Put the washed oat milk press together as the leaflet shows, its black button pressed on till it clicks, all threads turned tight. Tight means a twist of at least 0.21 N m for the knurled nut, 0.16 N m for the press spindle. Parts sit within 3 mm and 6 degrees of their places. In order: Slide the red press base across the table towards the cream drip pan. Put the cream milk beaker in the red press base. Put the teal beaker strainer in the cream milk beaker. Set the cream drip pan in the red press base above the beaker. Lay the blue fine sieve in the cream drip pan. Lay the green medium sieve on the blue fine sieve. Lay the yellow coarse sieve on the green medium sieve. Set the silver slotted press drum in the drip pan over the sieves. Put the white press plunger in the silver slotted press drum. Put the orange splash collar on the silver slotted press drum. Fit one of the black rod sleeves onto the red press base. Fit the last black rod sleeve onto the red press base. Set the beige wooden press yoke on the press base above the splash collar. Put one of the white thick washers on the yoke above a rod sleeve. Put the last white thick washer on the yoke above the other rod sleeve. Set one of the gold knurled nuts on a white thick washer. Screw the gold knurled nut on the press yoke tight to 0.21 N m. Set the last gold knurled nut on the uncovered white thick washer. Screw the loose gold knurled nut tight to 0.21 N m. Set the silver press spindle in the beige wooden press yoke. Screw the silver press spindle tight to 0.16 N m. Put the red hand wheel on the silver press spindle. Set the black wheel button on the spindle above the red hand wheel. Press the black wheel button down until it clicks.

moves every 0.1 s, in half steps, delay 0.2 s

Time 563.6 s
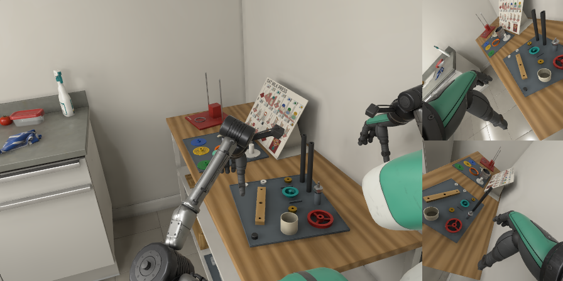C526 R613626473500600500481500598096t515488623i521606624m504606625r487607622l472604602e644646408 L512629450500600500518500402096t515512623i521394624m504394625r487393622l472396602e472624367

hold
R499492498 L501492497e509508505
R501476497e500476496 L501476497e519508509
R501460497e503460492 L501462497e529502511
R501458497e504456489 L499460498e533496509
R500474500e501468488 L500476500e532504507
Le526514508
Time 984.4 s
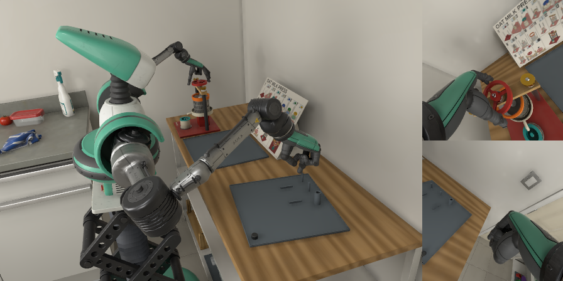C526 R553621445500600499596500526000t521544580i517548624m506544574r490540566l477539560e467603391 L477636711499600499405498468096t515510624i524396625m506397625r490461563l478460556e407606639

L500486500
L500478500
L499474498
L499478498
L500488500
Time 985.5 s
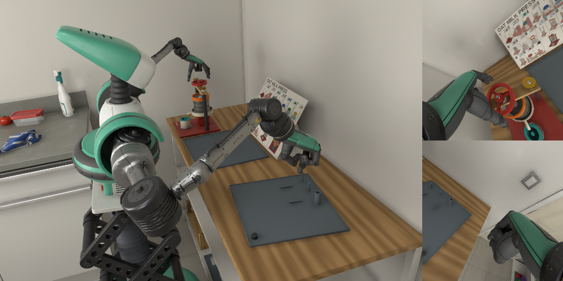C526 R553621445500600499596500526000t521544580i517548624m506544574r490540566l477539560e467603391 L477631711499600500405498468096t515510624i524396625m506397625r490460566l479461559e408605639

L541488406500512500500t500488500i500512500m500512500
L548500394500514500500t500487500i500513500m500512500
L552506392500514500500t500486500i500512500m500512500
L550512393500514500500t500488500i500512500m500512500
L545516393498514501500t500490500i500510500m500512500
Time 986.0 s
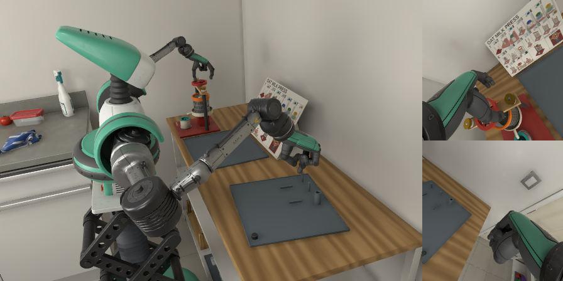C526 R553621445500600499596500526000t521544580i517548624m506544574r490540566l477539560e467603391 L485627692499600501403499475064t515492624i524414625m506413625r490460566l479461559e399604639

L542518390497514499500t500499500i500502500m500501500r500500499
L539520389497514499500i500501500m500501500
L536522391500514500500t500498500i500502500m500503500
L533524390500514500500t500496499m500505499
L531526391499514498500t500499500i500502500m500502500
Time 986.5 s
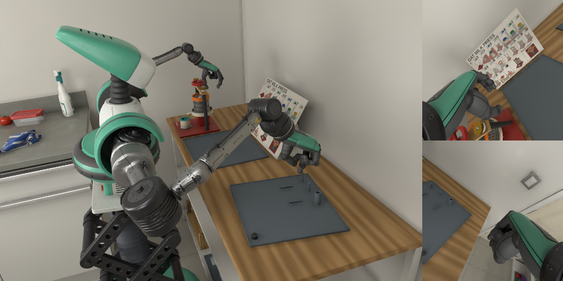C526 R553621445500600499596500526000t521544580i517548624m506544574r490540566l477539560e467603391 L497631664499600500401499487042t515481624i524425625m506424625r490460566l479461559e395603638

L529526390497514499500t500499500i500501500m500501500
L526528389498514501500t500494499i500503499m500503499r500500499l500500499
L524528390500514500500t500499500i500501500m500501500r500500501l500500501
L523530388500514500500t500495499i500503499m500503499r500500499l500500499
L523530388500514500500t499502501i500499501m500499501r500500501l500500501
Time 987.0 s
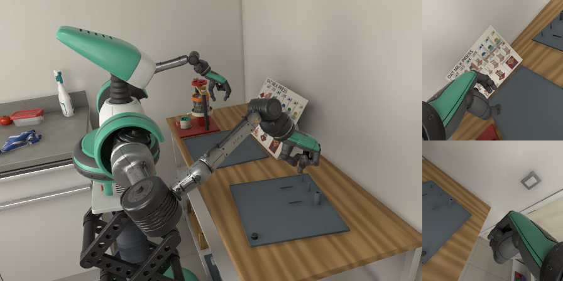C526 R553621445500600499596500526000t521544580i517548624m506544574r490540566l477539560e467603391 L504638635499600500400499500034t515478624i523429625m506429625r490460565l479461559e398605638

L521530389500514500500e540512506
L520530390499514498500
L519530388499514498500t500501500
L518534386498514501500
L519532388498512501500
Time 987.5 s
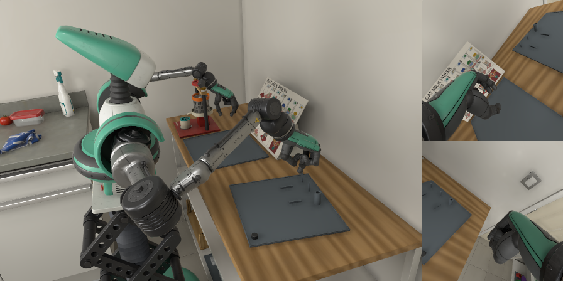C526 R553621445500600499596500526000t521544580i517548624m506544574r490540566l477539560e467603391 L510646606499600501401499512034t515477624i524429626m506429625r490460566l479461560e407608639

L517532389500512500500
L517532389499514498500e575524485
L516532387500514500500e580526478
L517532389500514500500
L514532388499514498500
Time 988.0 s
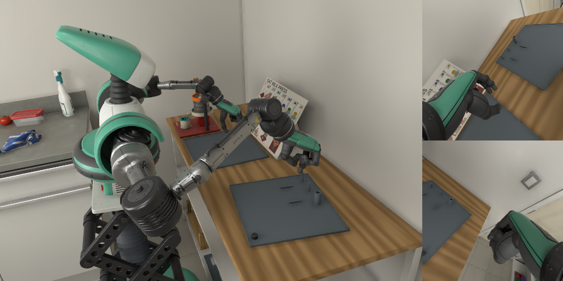C526 R553621445500600499596500526000t521544580i517548624m506544574r490540566l477539560e467603391 L514654577499600500403499524034t515478624i524429626m506429625r490460566l479461560e425615637

L514534388499514498500
L514532388499514498500
L514534388500514500500e580528443
L514534388500514500500e575524439
L514534388500512500500e570524432
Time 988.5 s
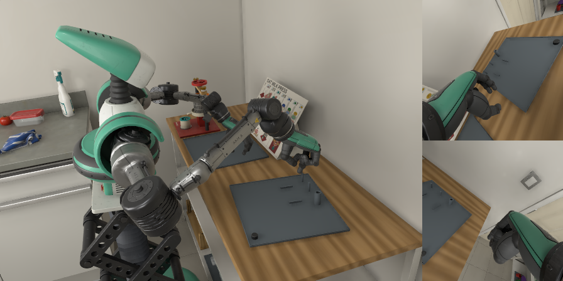C526 R553621445500600499596500526000t521544580i517548624m506544574r490540566l477539560e467603391 L518663548500600500407499536034t515478624i524429626m506429625r490460566l479461560e447624627

L512534389499512498500
L511534389499514498500
L512534389497514499500
L512534389497514499500
L512536389499514498500e540516411
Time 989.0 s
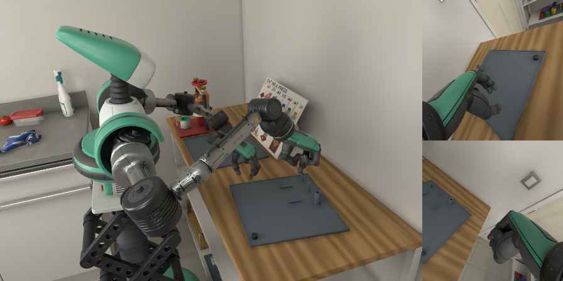C526 R553621445500600499596500526000t521544580i517548624m506544574r490540566l477539560e467603391 L521672519500600501412499547034t515478624i524429626m506429625r490460566l479461560e465631609

L512538389500514500500e537512408
L513538390500514500500e529512405
L511538394499512498500e521514407
L509536401497512499500e512510411
L509532423497508499500
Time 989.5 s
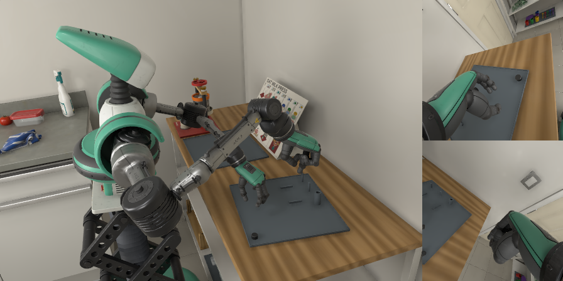C526 R553621445500600499596500526000t521544580i517548624m506544574r490540566l477539560e467603391 L525681490499600501418499558034t515478624i524429626m506429625r490460566l479461560e475635585

L507524448499506498500
L504514476
hold
L501500502
hold
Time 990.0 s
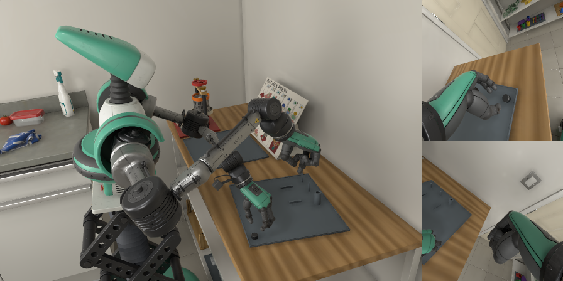C526 R553621445500600499596500526000t521544580i517548624m506544574r490540566l477539560e467603391 L526688472500600501423499563034t515478624i524429626m506429625r490460566l479461560e477637568

hold
L491514495
L484528490498500501500
L484538490
L490536493
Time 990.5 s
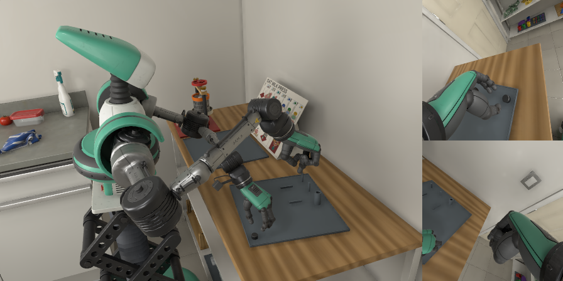C526 R553621445500600499596500526000t521544580i517548624m506544574r490540566l477539560e467603391 L526689472500600500423500563034t515478624i524429626m506429625r490460566l479461560e477637568

L495530498
L498520501
hold
L500502500
hold
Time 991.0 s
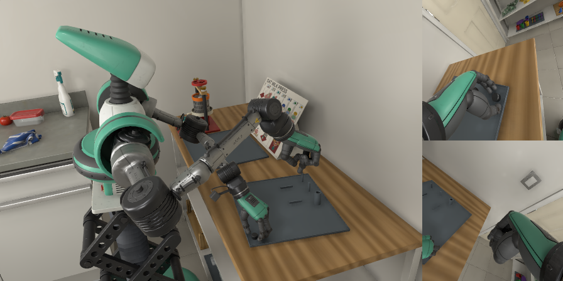C526 R553621445500600499596500526000t521544580i517548624m506544574r490540566l477539560e467603391 L523697471500600500423500563034t515477624i524429626m506429625r490460566l479461560e475641567

hold
Lt500495500i500506500m500505500
hold
Li500507499m500505500
Lt500496500i500508499m500505500
Lt500496500m500505500
Li500505500m500505500
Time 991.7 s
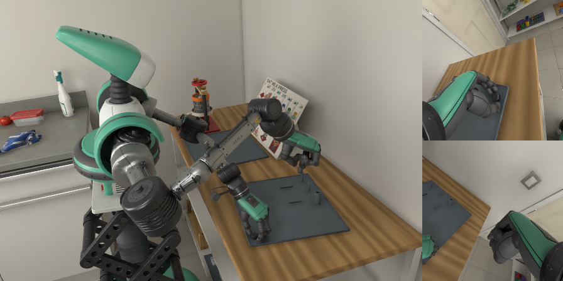C526 R553621445500600499596500526000t521544580i517548624m506544574r490540566l477539560e467603391 L524697471500600499423500563025t515473624i524434626m506434625r490460566l479461560e474641566

Lt500501500i500499500m500505500
Li500499500m500505500
Lt501496499i500502499m500501499
Lt501489498i499506499m500502498r500500498l500500498
Lt501485496i499507498m500503497r500500497l501500497
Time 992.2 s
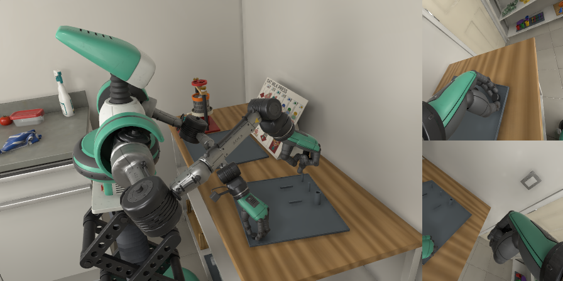C526 R553621445500600499596500526000t521544580i517548624m506544574r490540566l477539560e467603391 L523697471500600500423500563018t515472624i524438625m506440626r490460566l479461560e474641566

Lt501490498i499505499m500503499
Li499506498m500504498r500500497l501499497
Lt501491498m500504499r500500497
Lt501490497i499507498l500500498
Lr500500497l500500498
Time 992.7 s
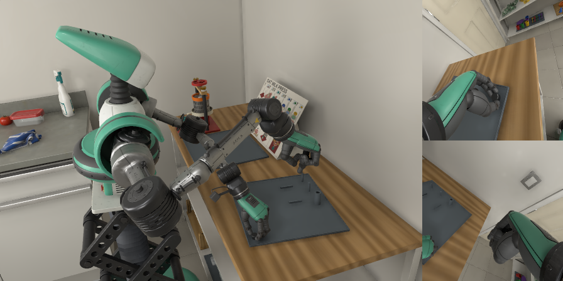C526 R553621445500600499596500526000t521544580i517548624m506544574r490540566l477539560e467603391 L523697471500600500423500563015t515469624i524439625m506440625r491460563l479461557e474641566

Lt501489497l500500498
Lm500505498r500500497l500499498
Lt502489497l500499498
Lr499499498l500499498
L500498500t502488497
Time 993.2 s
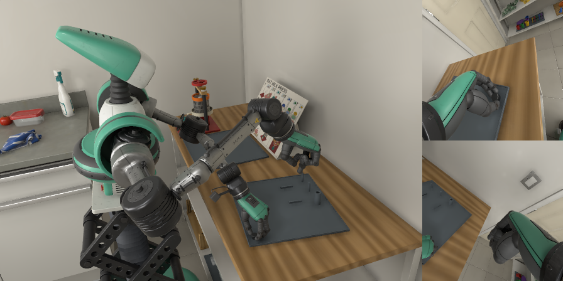C526 R553621445500600499596500526000t521544580i517548624m506544574r490540566l477539560e467603391 L523697471500600500423500563015t514469624i524439625m506440625r491460559l479460553e474641566

L500496500l500499499
L499486512500498500500i498507498r500499499
L496472530500496500500
L495462560500492500500e503486560
L492458587500488500500i499508497r500498499e497484585
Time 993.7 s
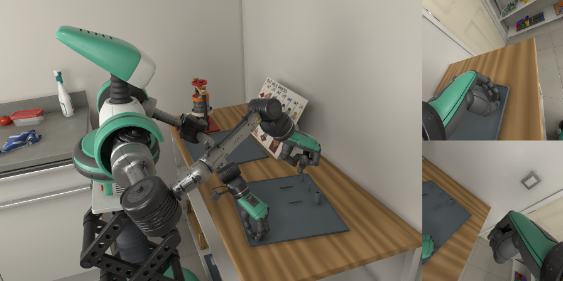C526 R553621445500600499596500526000t521544580i517548624m506544574r490540566l477539560e467603391 L523696471500600500422500563015t515469624i524439626m506440625r490459557l478459551e475641567

L489460606500486500500t502487496i499509497e488486598
L490460612500484500500e479488598
L488462613501484502500e474486596
L488462613501482502500e468482592
L487464614503482501500e460480589
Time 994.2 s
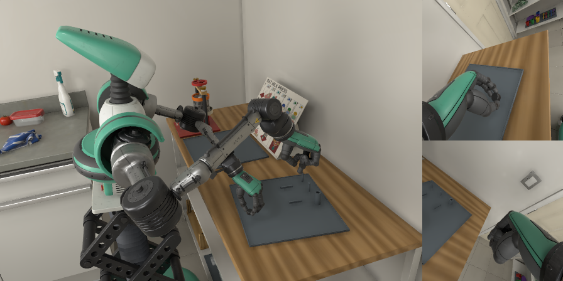C526 R553621445500600499596500526000t521544580i517548624m506544574r490540566l477539560e467603391 L521687493501600499416501554014t515469624i524439625m506441625r490457556l478458551e472638588

L487464614503484501500e453476585
L486464612501484502500e448474583
L487464614501484502500e442472580
L487464614500482500500e436470576
L487464614500482500500
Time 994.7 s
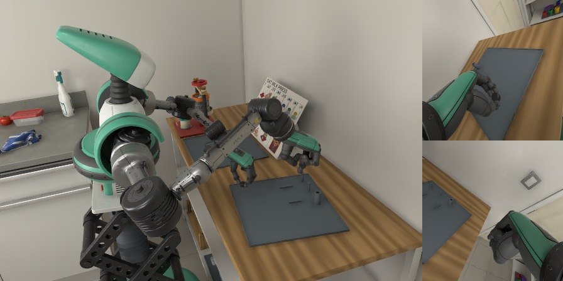C526 R553621445500600499596500526000t521544580i517548624m506544574r490540566l477539560e467603391 L518677522500600499409501541014t515469624i524439625m506440625r490457556l478458551e461633611

L484464613501484502500
L484464613501484502500
L484464613501484502500
L484464613501484502500
L483464611502484499500
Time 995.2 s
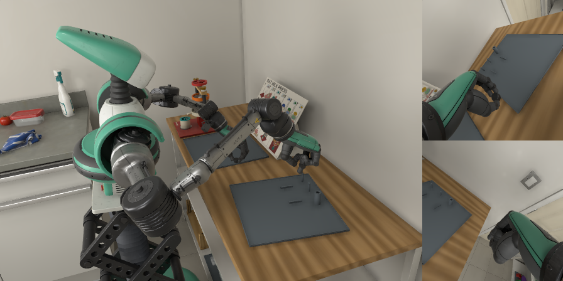C526 R553621445500600499596500526000t521544580i517548624m506544574r490540566l477539560e467603391 L515668551500600499404501527014t515469624i524439625m506441625r490457556l478458551e443625629

L483464611502482499500
L481464612501482502500
L480462610501484502500
L480462610500484500500
L479462611500484500500
